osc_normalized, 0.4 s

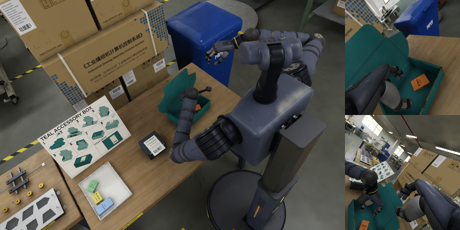R 470 -142 1181, 28 41 -87, 50 71 50, 25, tips 15 27 124, 24 67 125, 6 67 125, -10 40 66, -22 39 60. L 519 -5 917, 1 0 -100, -95 33 -1, 60, tips 15 -10 124, 23 -84 125, 6 -85 125, -10 -40 66, -22 -39 60. Base. Camera -263 525 2047, 55 -28 -79, -60 -79 -14

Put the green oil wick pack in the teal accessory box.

[0.000, 0.000, 0.000, 0.000, 0.000, 0.000, 0.47, 0.000, 0.000, 0.000, 0.000, 0.000, 0.000, 0.000, 0.000, 0.000, 0.000, 0.000, 0.000, 0.000, 0.000, 0.000, -0.119, 0.582, 0.031, 0.006, 0.004, 0.188, -0.24, 0.000, 0.000, 0.000, 0.000, 0.000, 0.000, 0.000, 0.000, 0.000, 0.000, 0.000, 0.000, 0.000, 0.000, 0.000, 0.000, 0.000, 0.000]
